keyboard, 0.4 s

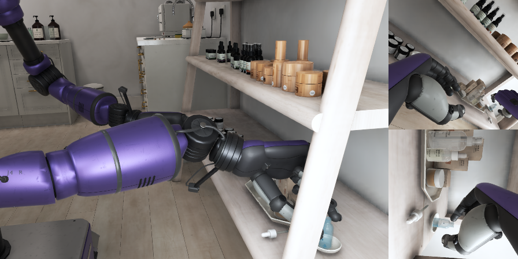R 275 412 640, 57 58 -58, 76 -11 64, 26, tips 26 47 218, 27 122 220, 11 77 126, -17 71 111, -37 67 101. L -37 361 1074, 45 22 -86, -88 -3 -47, 42, tips 27 -47 218, 41 -116 219, 11 -116 219, -17 -70 116, -37 -69 104. Camera 487, -1 29 96, 100 3 0

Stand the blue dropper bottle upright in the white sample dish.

R> d2 r3 w7 x2 index 0 -2 0 middle 0 -1 5 ring 0 -2 3 little -1 1 2
